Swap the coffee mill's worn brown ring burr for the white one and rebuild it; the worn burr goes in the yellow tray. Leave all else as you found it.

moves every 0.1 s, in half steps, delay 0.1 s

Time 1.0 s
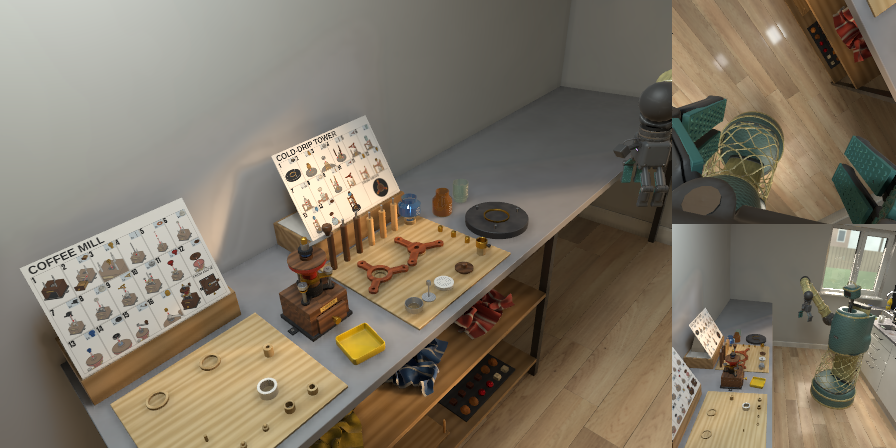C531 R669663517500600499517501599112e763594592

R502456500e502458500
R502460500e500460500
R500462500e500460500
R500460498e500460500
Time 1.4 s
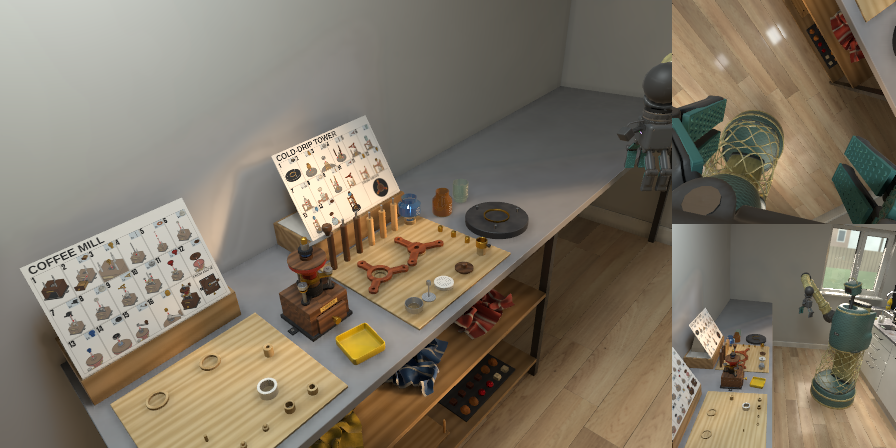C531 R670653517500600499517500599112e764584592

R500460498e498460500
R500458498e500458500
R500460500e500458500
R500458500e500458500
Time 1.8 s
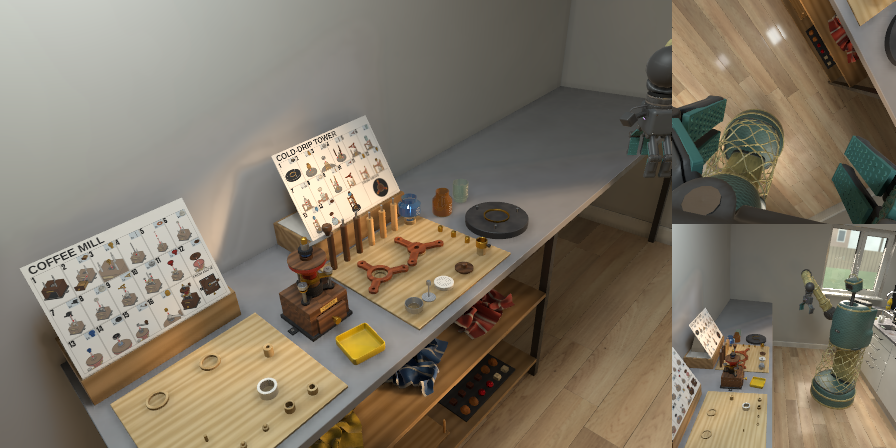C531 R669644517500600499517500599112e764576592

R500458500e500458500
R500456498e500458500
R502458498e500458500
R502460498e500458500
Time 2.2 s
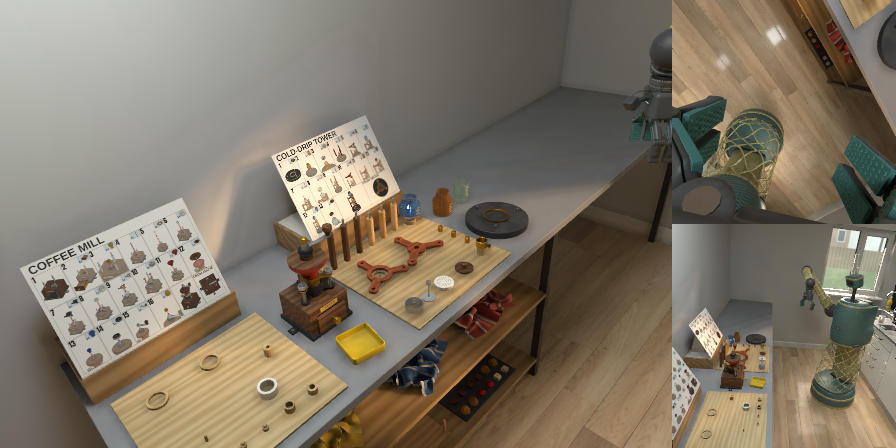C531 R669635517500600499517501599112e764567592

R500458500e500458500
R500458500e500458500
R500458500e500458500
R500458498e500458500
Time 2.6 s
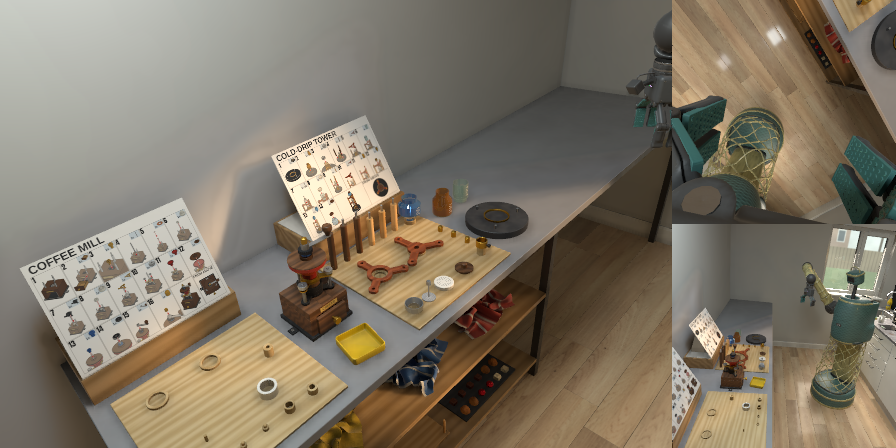C531 R670626517500600499517500599112e764557592

R500458498e500458500
R500458498e500458500
R500458500e500458500
R500458500e500458500
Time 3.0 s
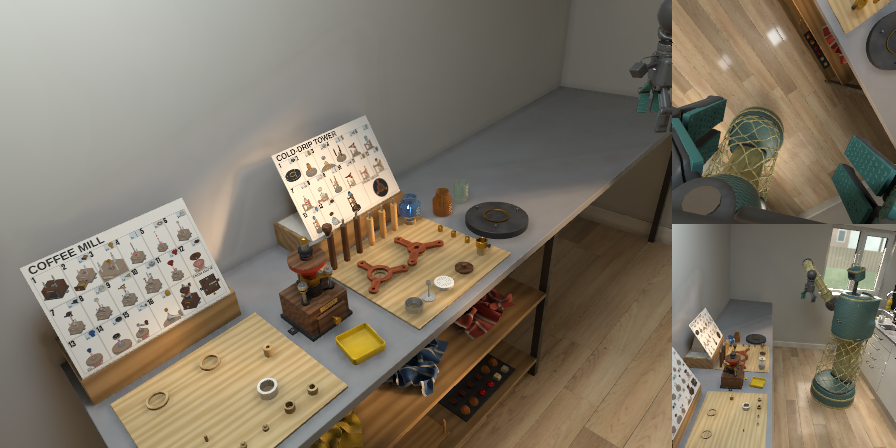C531 R669617517500600499517501599112e764548592

R500458500e500458500
R500460498e500458500
R502458498e500458500
R502458498e500460500
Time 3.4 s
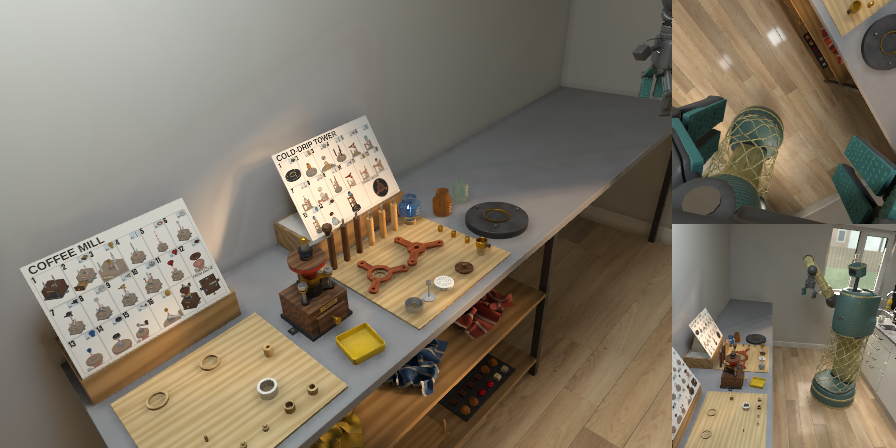C531 R669608517500600499517501599112e764539592

R500464500e498462502
R500474500e496464502
R500482500e498474502
hold
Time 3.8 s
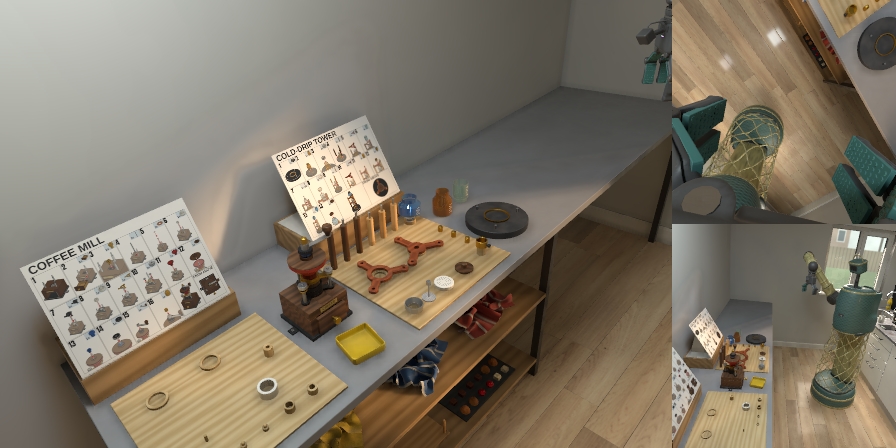C531 R670600517500600499517500599112e763531592

hold
hold
R500496498 B503500502
B511500508
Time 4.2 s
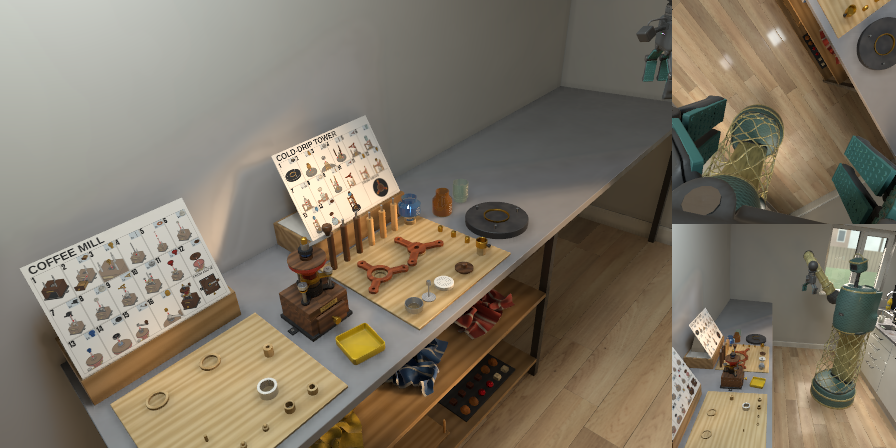C531 R670599517500600499517500599112e763530593

B522500517
B533501525
R490504497 B543501532
B551502537
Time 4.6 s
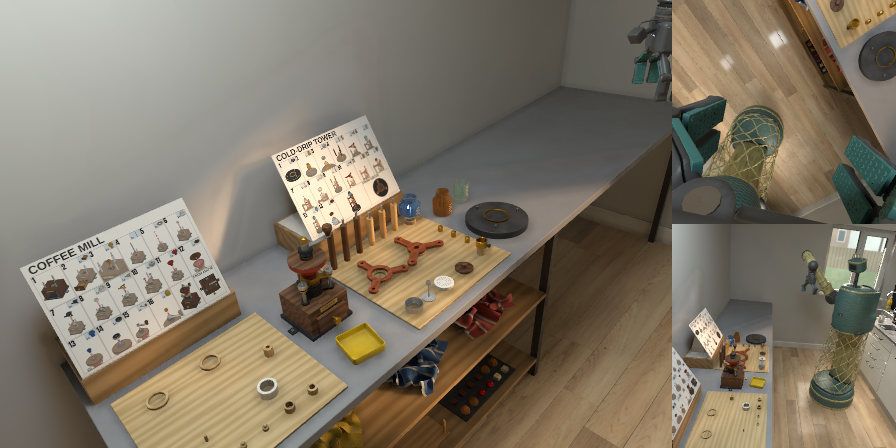C531 R659599512500600499513501599112e749530591

B557502543
B561503545
B564503547
B564503546
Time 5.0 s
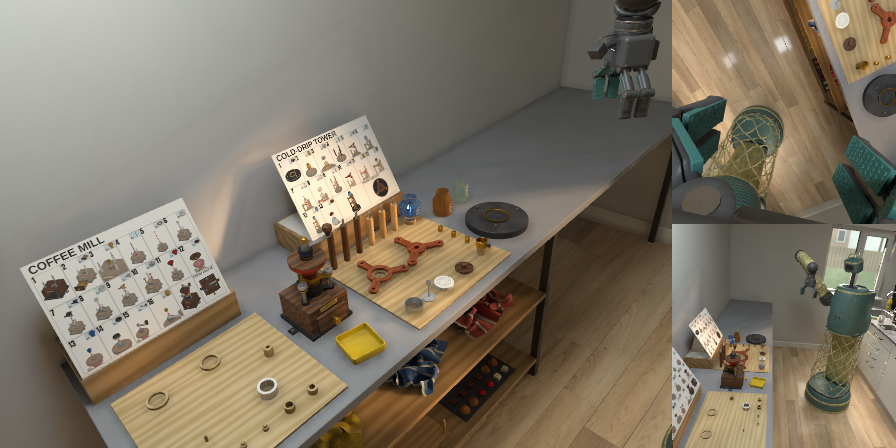C531 R630599494500600499500501600112e709530584

B562502544
B557502541
B550502538
B543501532
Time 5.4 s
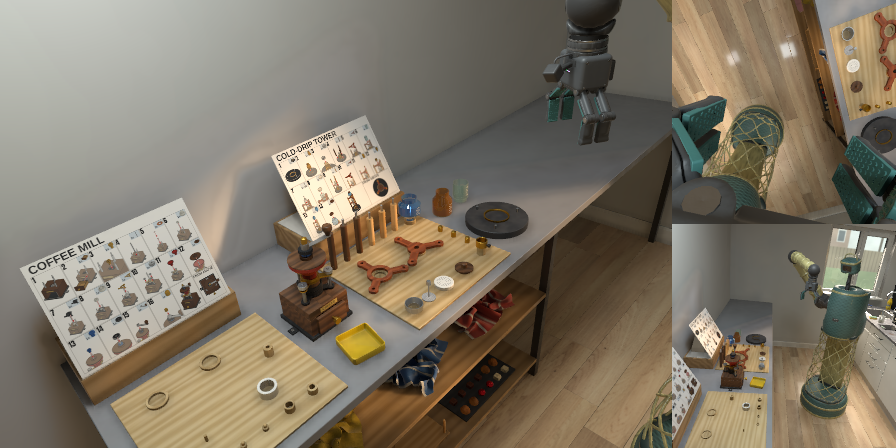C531 R601599471501600500487500599112e669530571

B534501524
B522501517
R506496503 B510500507
B506500500
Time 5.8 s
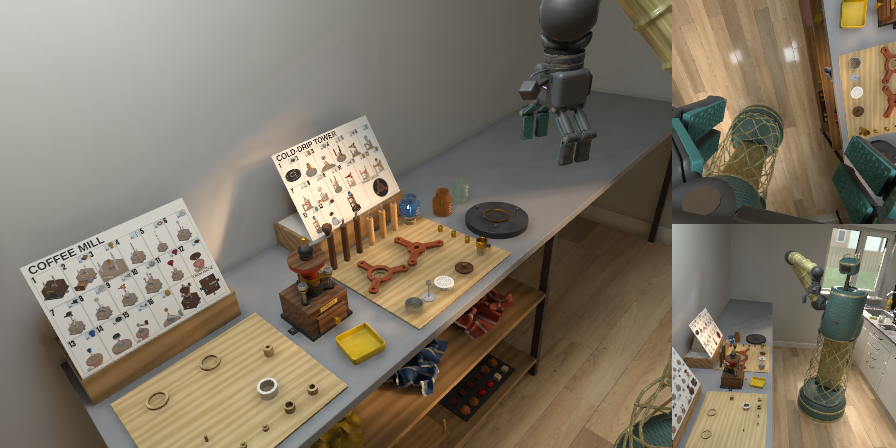C531 R586600456501600500479500598112e646530561

R508496503 B511500497
B520500494
B528500491
B536500488
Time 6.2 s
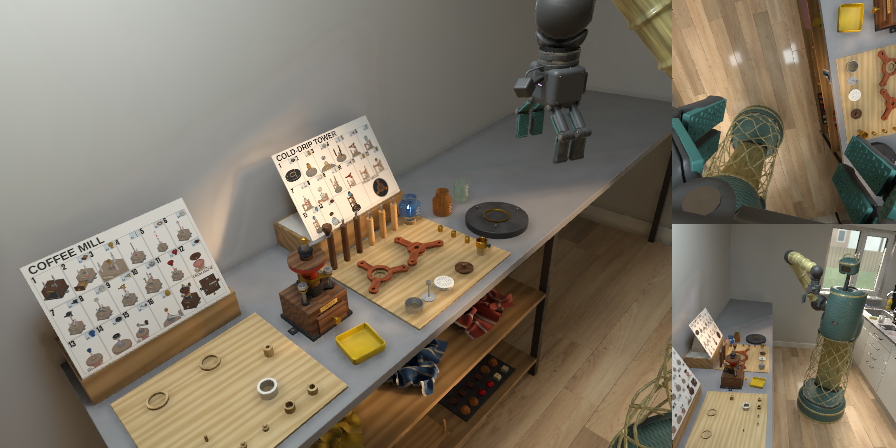C531 R583599457500600500480500598112e642530561

B545500485
B552499483
B557499481
B561499482
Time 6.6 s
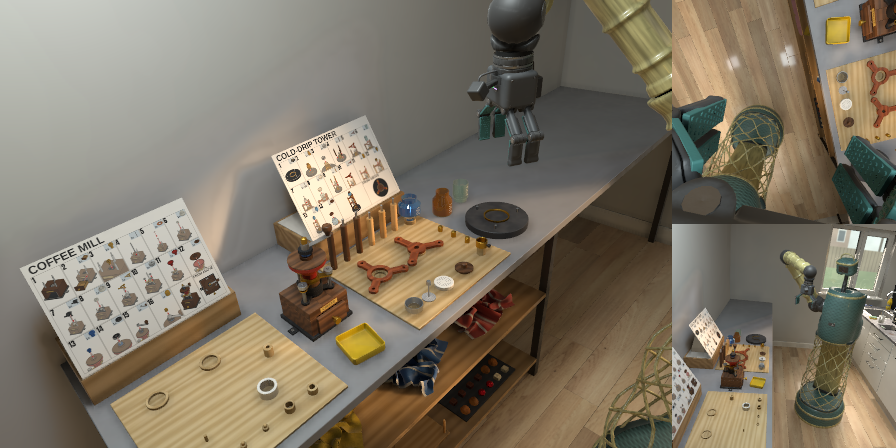C531 R564599460500600500484500599112e627530562

B565499481
B567499480
R498500500 B567499480
B566499480
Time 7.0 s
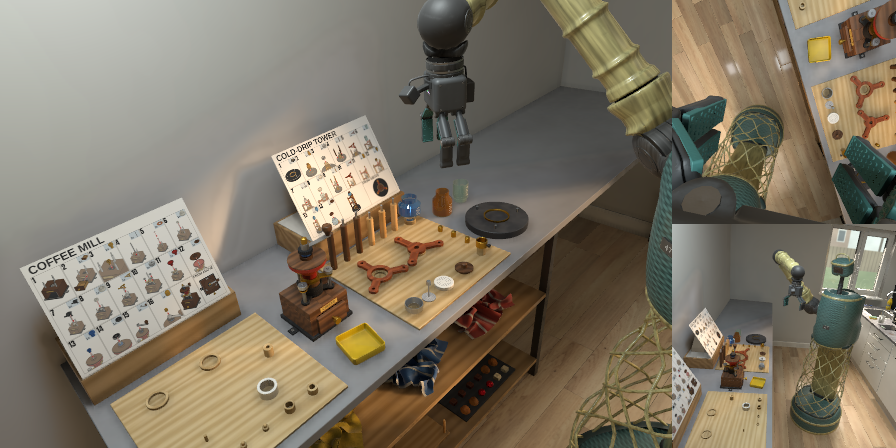C531 R537599465501600500489500599112e606530563

B563499481
B559499482
R504498498 B554499484
B549499486
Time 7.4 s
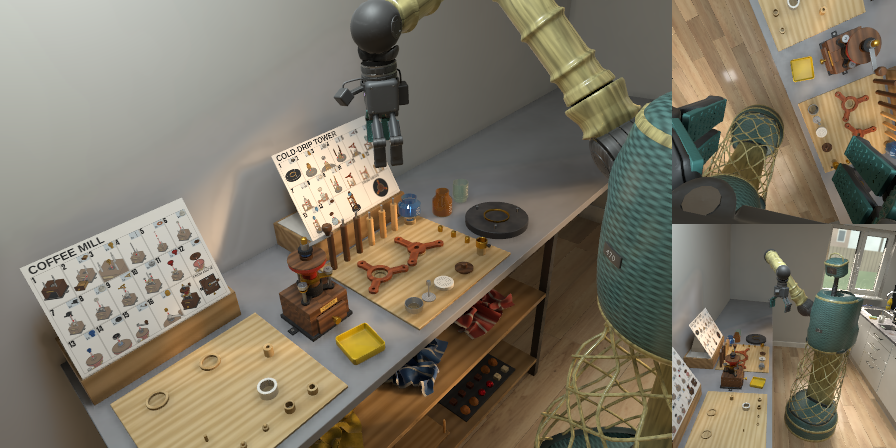C531 R510599472501600500495501600112e586530566

B542499488
B533500491
B524500494
B515500495
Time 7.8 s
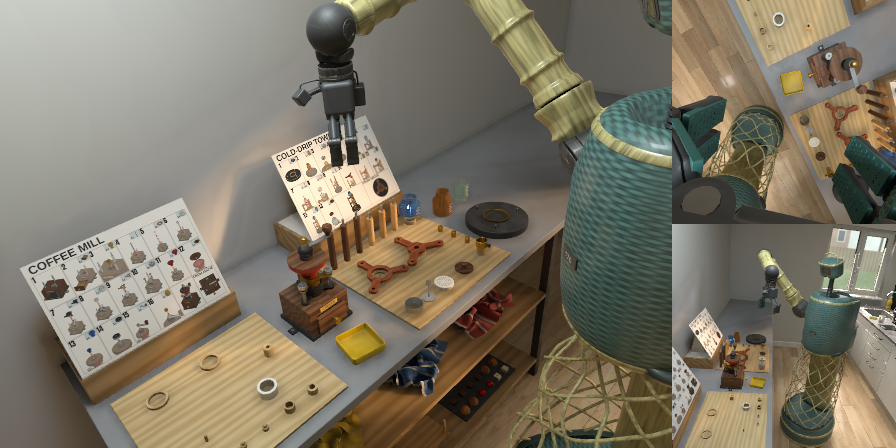C531 R493600478501600499499501600112e572530569

hold
hold
hold
hold
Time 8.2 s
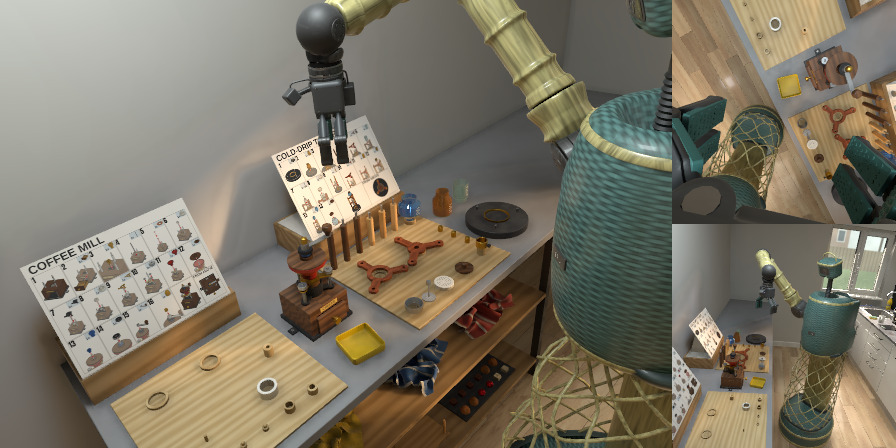C531 R490599479501600499500501600112e569530569

hold
hold
hold
hold
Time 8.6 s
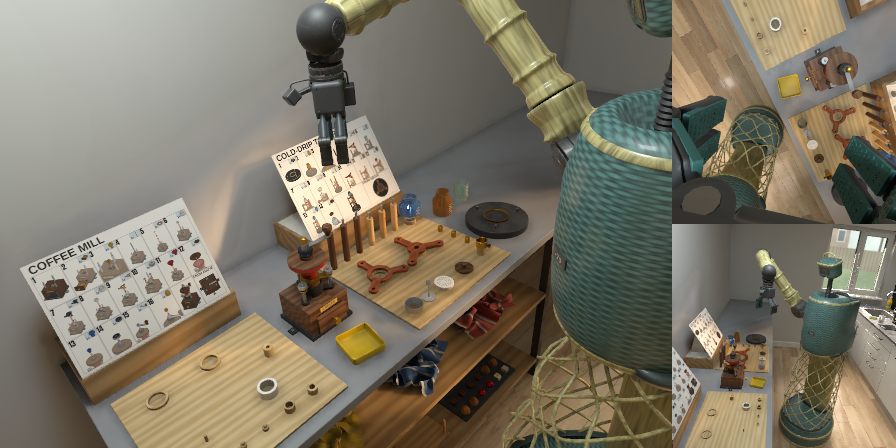C531 R490599479501600500500500600112e569530569

hold
R496504500
R494508501500502500500e488510505
R494512501500504500500e483518510
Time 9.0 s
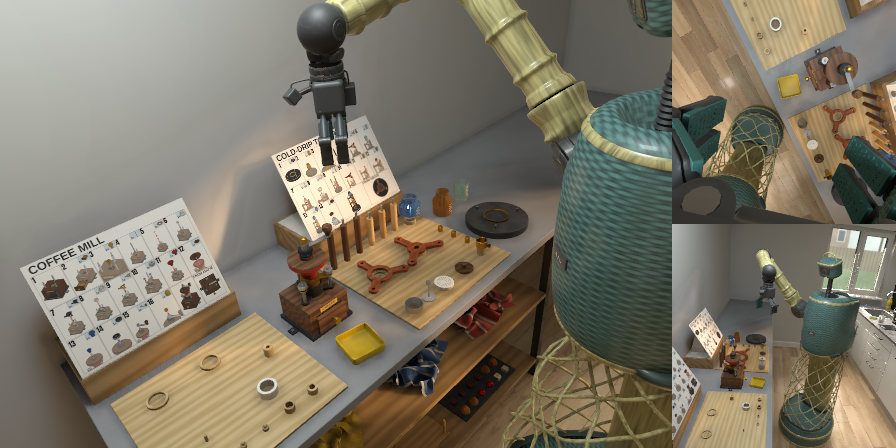C531 R490599479501600500500500600112e569530569

R490516503500504500500e481522512
R487520505500504498500e477524512
R487522505500506498500e471528515
R485526506500506500500e470534519
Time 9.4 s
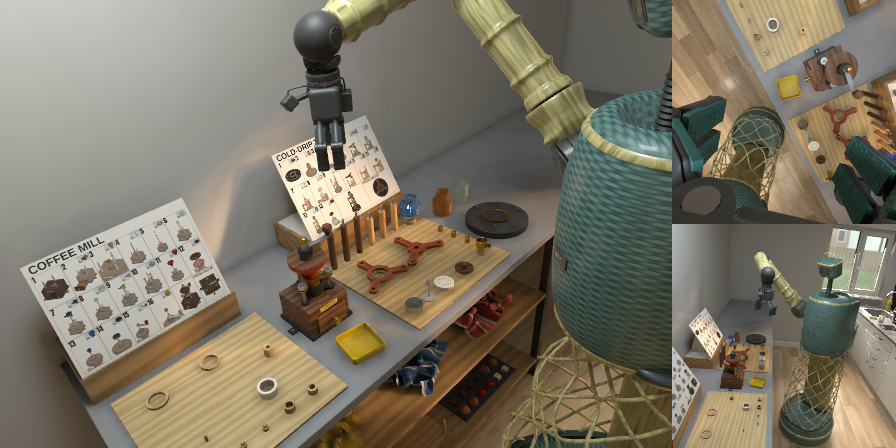C531 R487603480501600499503501600112e565534572

R481530508500508500500e468540521
R479532512500510498500e466546522
R477536512500510498500e464550524
R477540512498510500500e465554526
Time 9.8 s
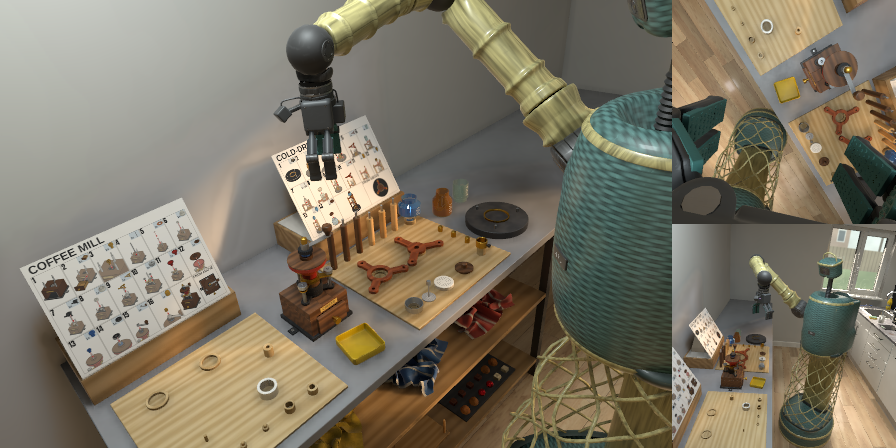C531 R484609482502600499509500600112e558542576

R476540517498512500500e467556528
R474542519500514500500e467560528
R472544521500516500500e467564530
R472548523500516500500e469568529
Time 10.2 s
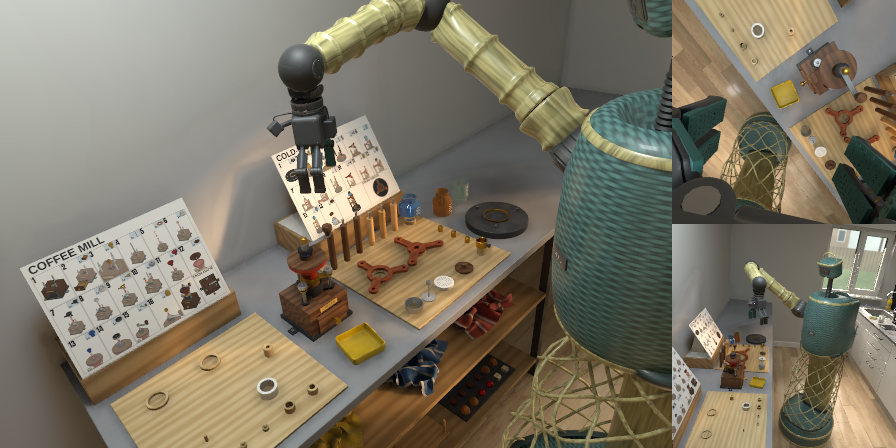C531 R478618485502600499518501598112e550554582

R472548525498518500500e473570531
R475550529498520500500e477570531
R475550531500520500500e481570530
R475550533500520502500e483570528
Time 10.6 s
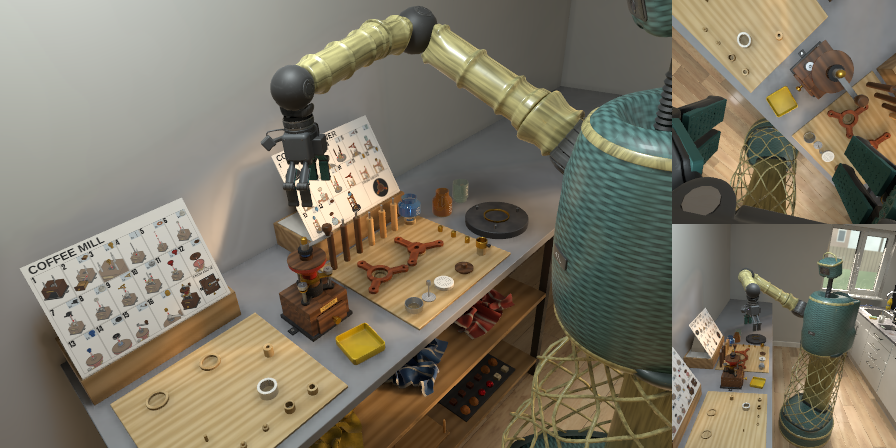C531 R472628491502600497531502595112e544569588

R475550533500520502500e487570530
R478550535500520502500e491566527
R480550538500520500500e495566527
R482548538500522500500e497566526
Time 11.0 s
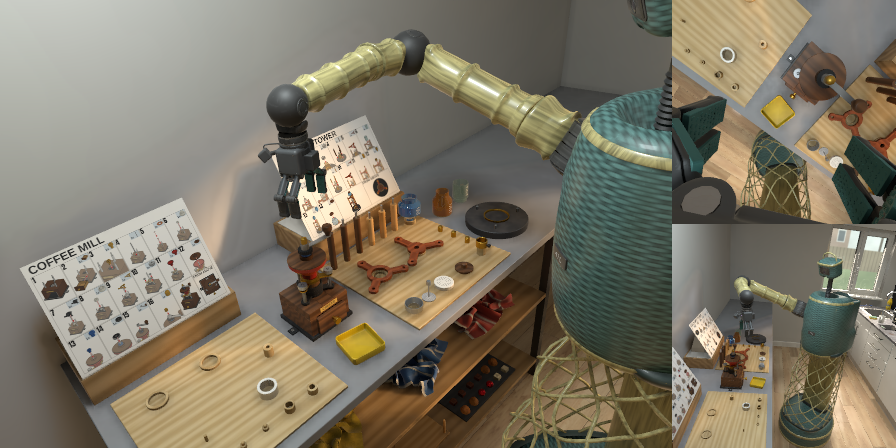C531 R467639498501600497545502589112e541584594

R484546538502522502500e498558522
R486544536502520502500e502554522
R488540536502518502500e504552522
R490538535502518500500e506550521
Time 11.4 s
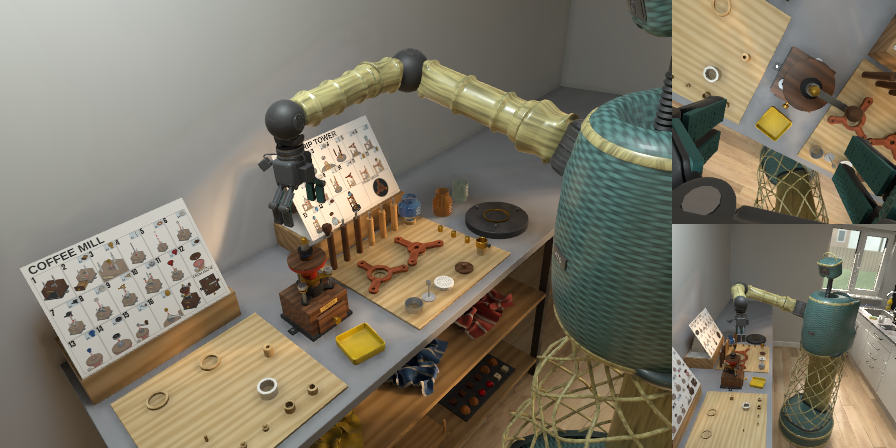C531 R463649507501600498559501581112e541597599

R491534531502516500500e506542517
R493532529502514502500e508536515
R495526525502512502500e507530513
R496522523502512500500e505524510
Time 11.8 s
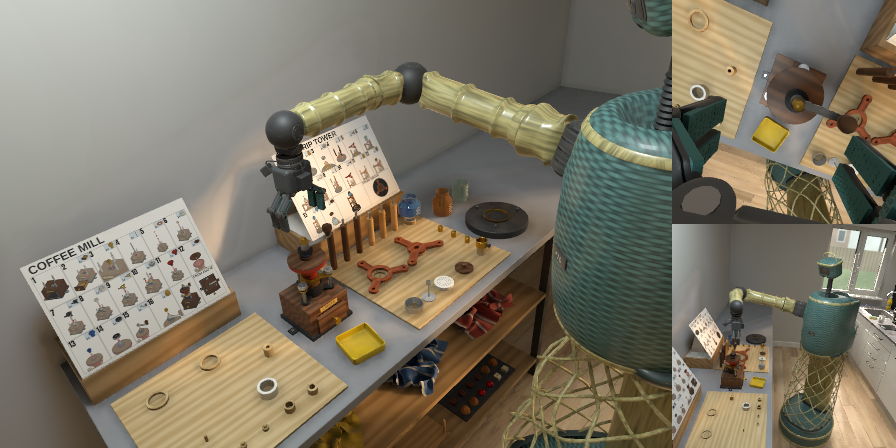C531 R461657514500600499568501573112e543607603

R496518519502510500500e505522510
R497514512
R499508506500504500500
R500504502
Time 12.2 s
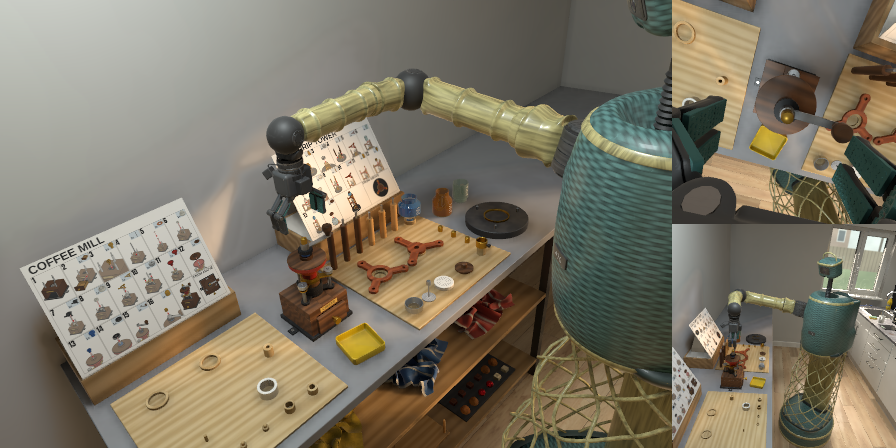C531 R460661519500600500573500568112e544611605

hold
hold
R500516500502500502460
R500534500502500502460
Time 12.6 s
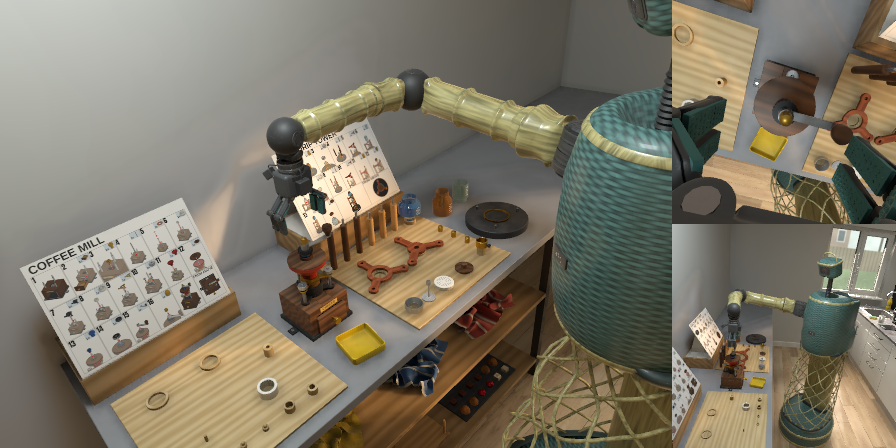C531 R460662519500600500574500568112e544611605

R502546500500500500460e500524504
R500544500500500500460e500526504
R500536500500500500467
R500524500
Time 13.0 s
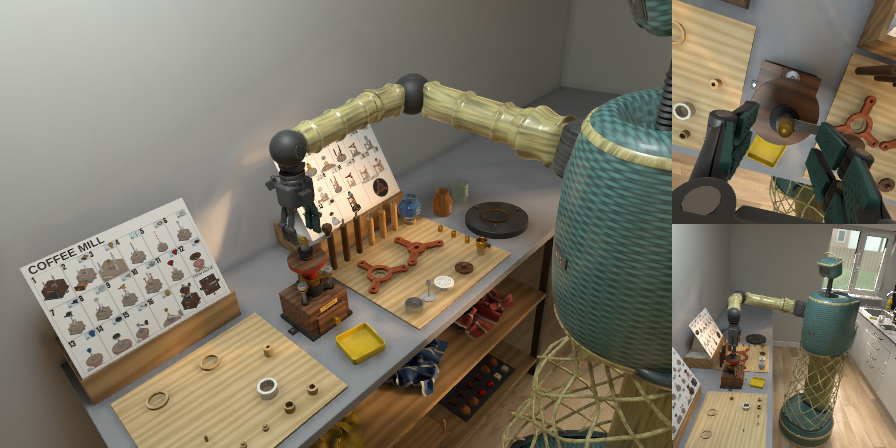C531 R460671519500600500574500567058e544615606

R502512498
hold
hold
hold
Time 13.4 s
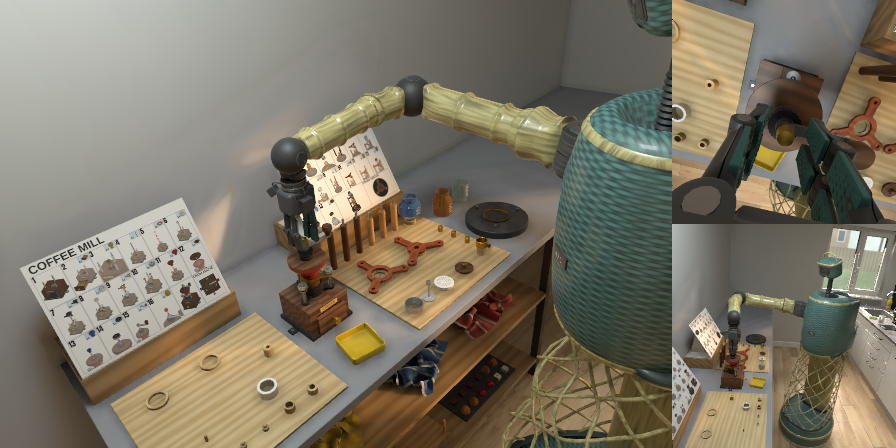C531 R460674519500600500574500568040e544616606

R500498500500500502460
hold
hold
R500500498
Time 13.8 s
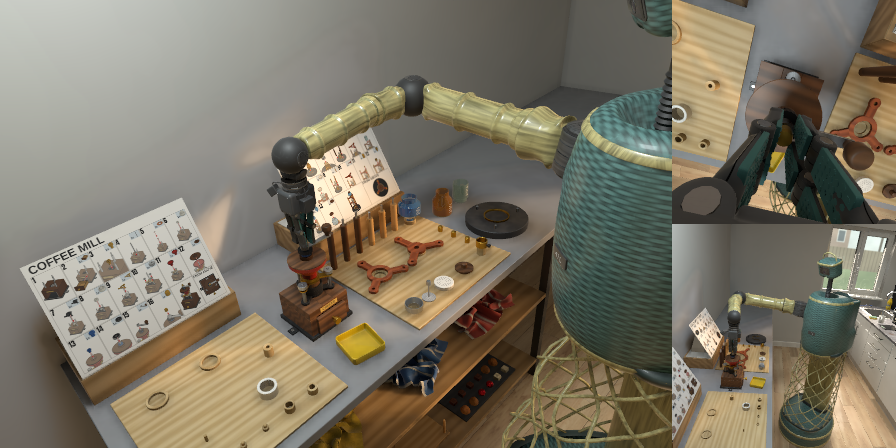C531 R460674519499600500574500568014e544616606

hold
hold
R500490498
R500476498
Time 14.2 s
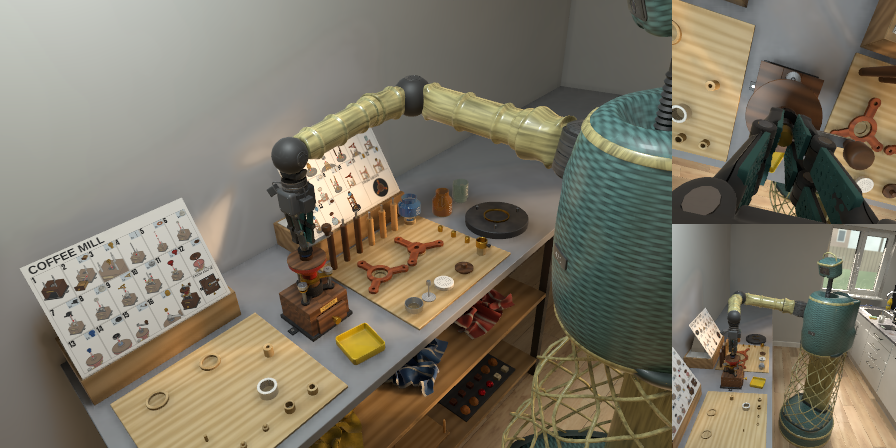C531 R460674519499600500574500568013e544616606

R502458498
R502446498e500486498
R502440498
R502440498
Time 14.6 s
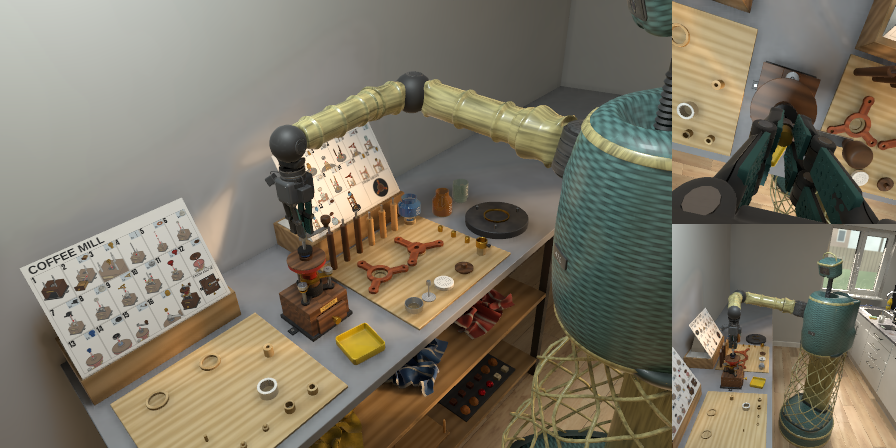C531 R460665519499600500574501568013e544613606

R502440498502498498500
R502440498502494498500e497480494
R500430496500488500500e497478492
R497416494500478500500e495472488
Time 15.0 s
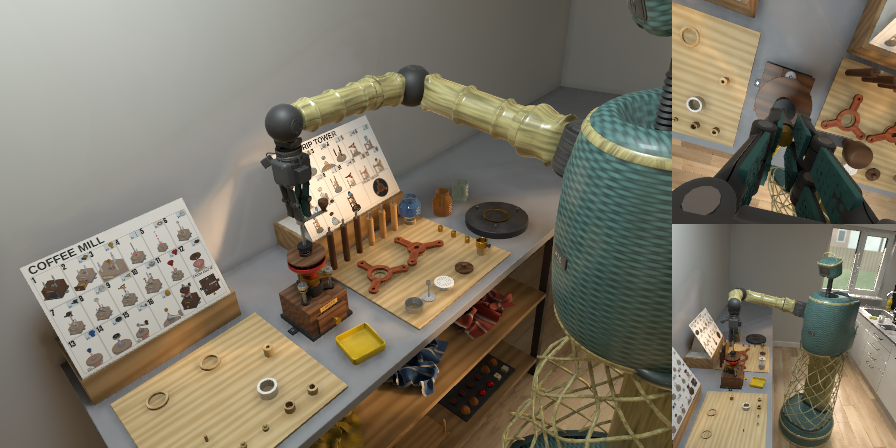C531 R460652519500600501572500570013e544608605

R486416481500470500500e481470476
R469434457502466500500
R453462437502464500500
R442484426502466500500e440488432
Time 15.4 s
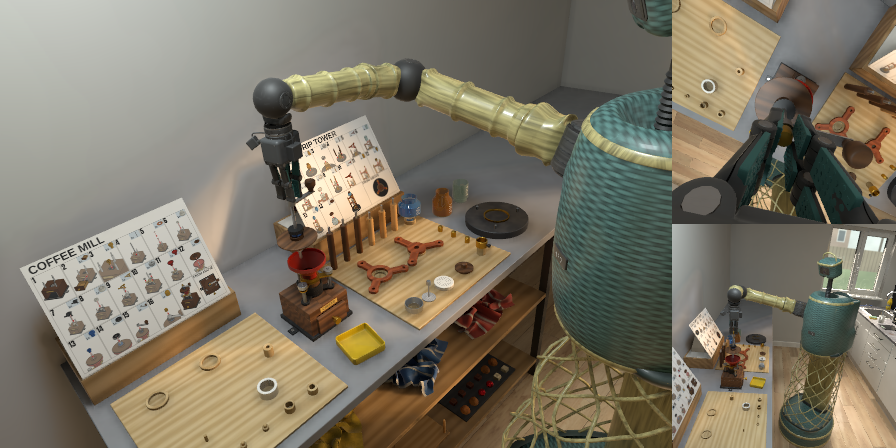C531 R456637513500600500554500584013e540602600

R437496422500468500500e438496426
R437502422500470502500e439496422
R440508424500468502500e446500425
R446522427500466502500e450508429
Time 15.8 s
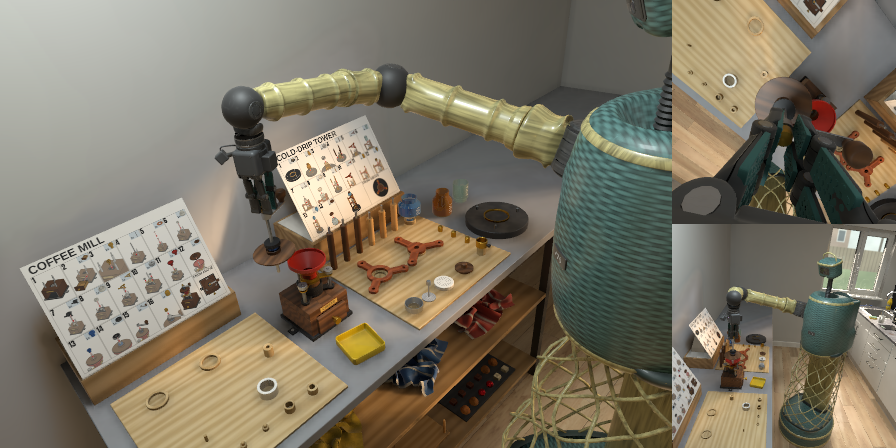C531 R442637497500600500532500595013e527600584

R453538437500464502500e460520442
R460556450500462502500
R470572467500464502500
R482586480500466500500e484542486
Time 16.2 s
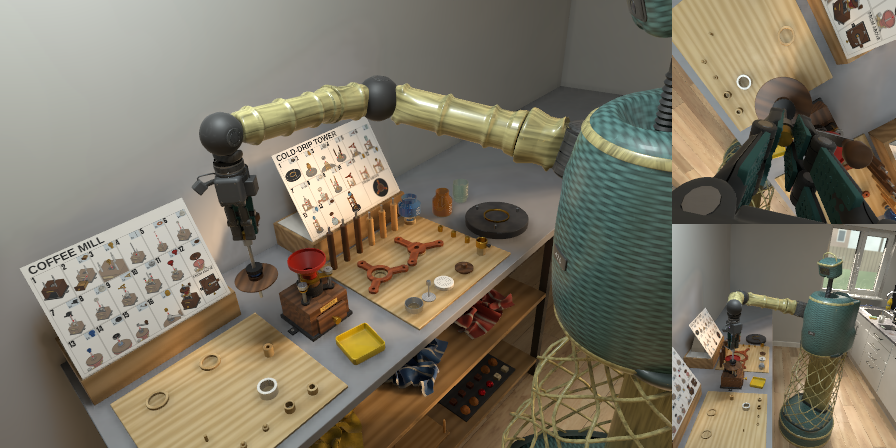C531 R432646485500600500505500600013e517604570

R491594489500466500500e490552497
R498600496500468500500e494552505
R500596500500476502500e497546506
R502588500500488502500e499542506
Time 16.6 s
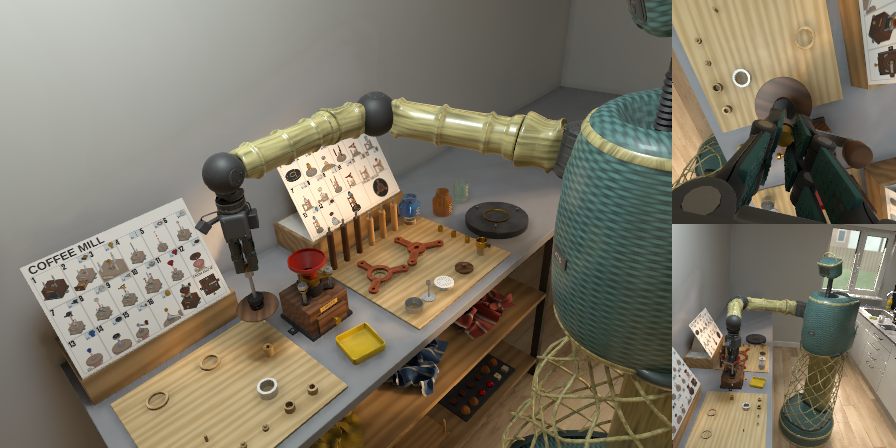C531 R430667483500600500481500598013e515613569

R500570500500496500500e498534502
R502548500
R500524500
R502508500
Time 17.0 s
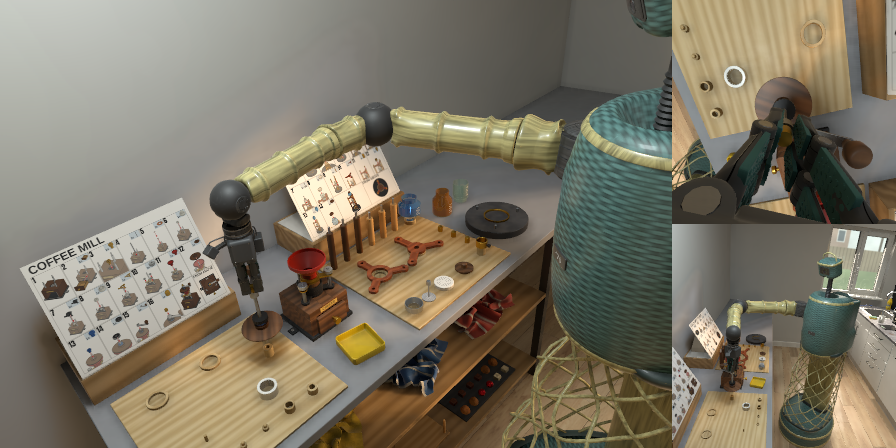C531 R430681483500600500478500598013e514621569

hold
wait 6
R500496500
R500496502
R500500504
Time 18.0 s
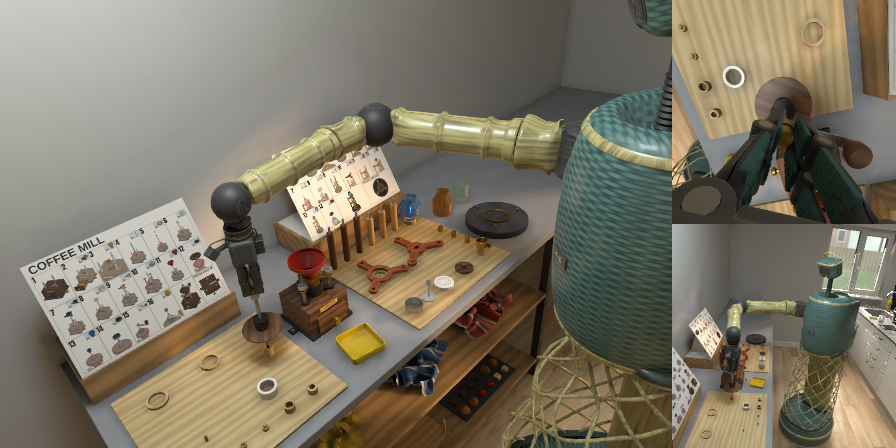C531 R430682483500600500478500598013e514621569

R500504502
R500506500
R500506498
R502506498
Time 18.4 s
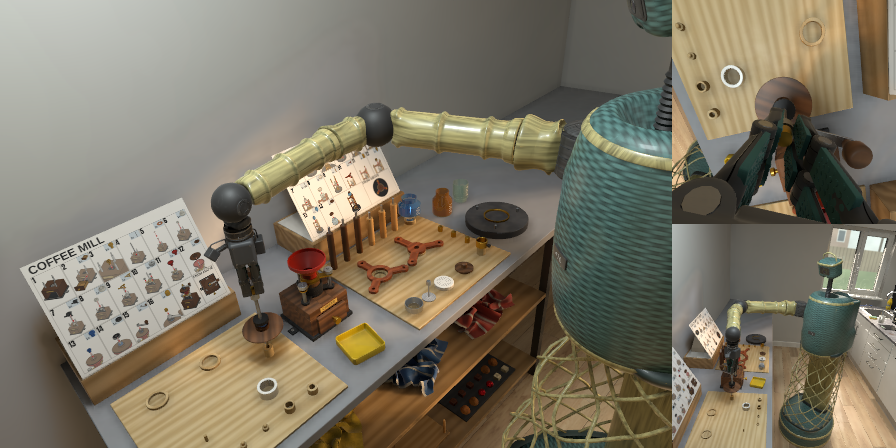C531 R430683484500600500478500598013e514622570

R502508500
R502508500
R500508500
R500508498
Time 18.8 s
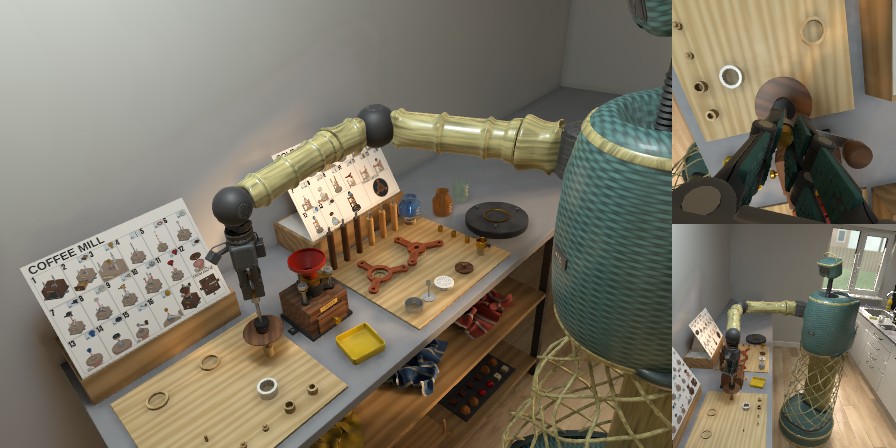C531 R430685484500600500478500598013e514622570

R502508498e500508500
R502506500e498512498
R500506500
R500508500
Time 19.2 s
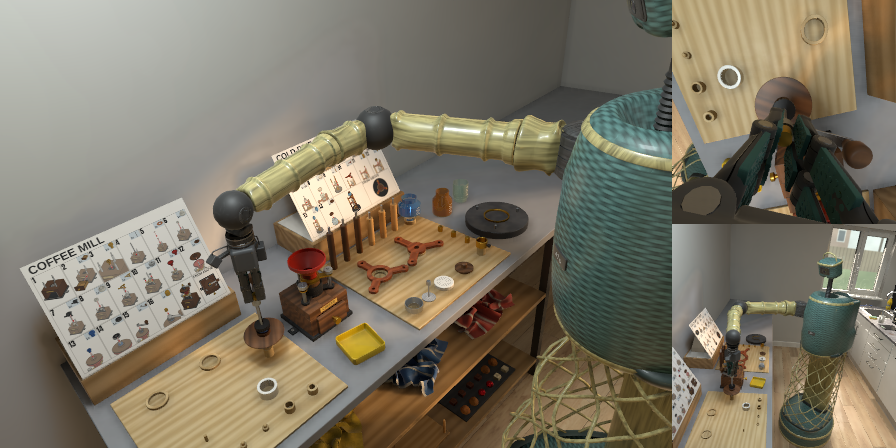C531 R430687484500600500478500598013e514624570

R502510498
R502508498
R502508500
R500504500
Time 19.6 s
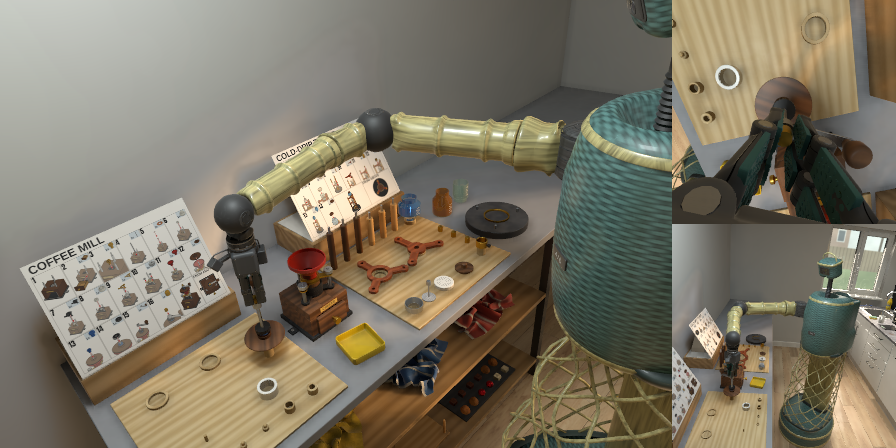C531 R430690483500600500478500598013e514625570

hold
hold
hold
R502500500500500500540
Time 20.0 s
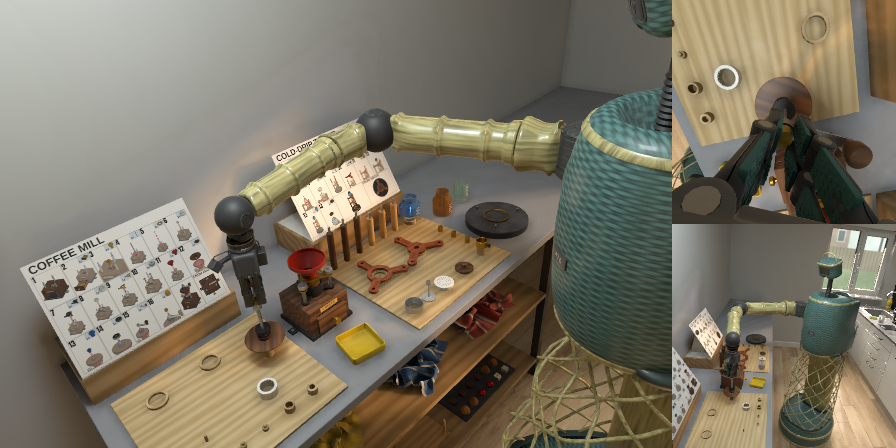C531 R430691484500600500478500598013e514625570

R502500500500500500540
R500500500500500500540
R500500498500500500540
R500500498500500500540
